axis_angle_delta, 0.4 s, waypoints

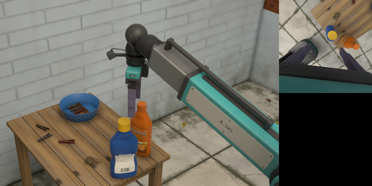R 667 71 1087, 1 0 -100, 69 -72 0, 112. Camera -307 836 1887, 66 -54 -52, -62 -79 3

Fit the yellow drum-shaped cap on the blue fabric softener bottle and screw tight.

position: -0.8 -0.1 0.1; rotation: 0.02 1.00 0.00 0.3; gripper: 12.8
